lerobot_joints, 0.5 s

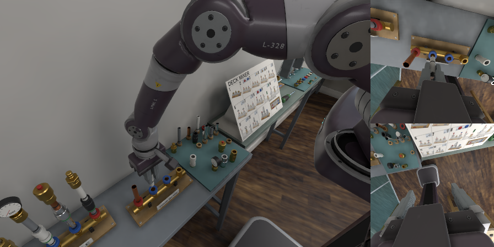R joints -13 3 15 127 0 34 13, 327 -124 383, 0 0 -100, 0 -100 0, 94. L joints 30 56 22 75 0 27 -30, 448 415 152, 0 0 -100, 0 -100 0, 14. Torso joints 941. Base. Camera 124 585 677, 54 -53 -65, -69 -72 1
{"right_j1.pos": -13.5, "right_j2.pos": 3.5, "right_j3.pos": 15.2, "right_j4.pos": 127.5, "right_j5.pos": 0.0, "right_j6.pos": 33.9, "right_j7.pos": 13.5, "right_grip.pos": 100, "left_j1.pos": 30.2, "left_j2.pos": 55.8, "left_j3.pos": 22.3, "left_j4.pos": 75.2, "left_j5.pos": 0.0, "left_j6.pos": 26.5, "left_j7.pos": -30.0, "left_grip.pos": 15, "t1.pos": 941.3, "forward.pos": 0.0, "left.pos": 0.0, "turn_left.pos": 0.0}

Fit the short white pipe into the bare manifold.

{"right_j1.pos": -13.5, "right_j2.pos": 3.5, "right_j3.pos": 15.2, "right_j4.pos": 127.5, "right_j5.pos": 0.0, "right_j6.pos": 33.9, "right_j7.pos": 13.5, "right_grip.pos": 100, "left_j1.pos": 30.2, "left_j2.pos": 58.3, "left_j3.pos": 22.5, "left_j4.pos": 73.6, "left_j5.pos": 0.0, "left_j6.pos": 25.4, "left_j7.pos": -29.9, "left_grip.pos": 0, "t1.pos": 941.3, "forward.pos": 0.1, "left.pos": 0.0, "turn_left.pos": 0.0}
